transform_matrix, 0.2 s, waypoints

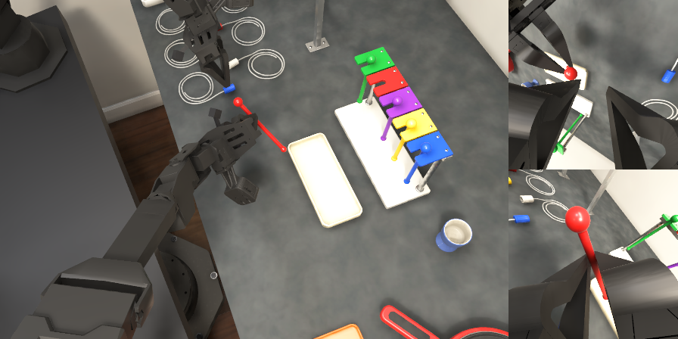R 455 -31 129, 79 44 -43, 60 -40 70, 7. L 442 47 182, 17 -44 -88, 18 89 -41, 31. Camera 311 -457 831, 13 42 -90, 89 -44 -8
right matrix: -0.135 0.599 0.789 0.455 0.806 -0.397 0.440 -0.031 0.576 0.695 -0.429 0.129; gripper: 0.007
left matrix: -0.969 0.180 0.171 0.442 0.088 0.893 -0.441 0.047 -0.232 -0.413 -0.881 0.182; gripper: 0.031

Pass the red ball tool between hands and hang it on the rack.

right matrix: 0.002 0.525 0.851 0.489 0.704 -0.605 0.372 -0.048 0.710 0.599 -0.371 0.132; gripper: 0.000
left matrix: -0.926 0.107 0.362 0.424 -0.013 0.949 -0.314 0.081 -0.377 -0.295 -0.878 0.182; gripper: 0.030
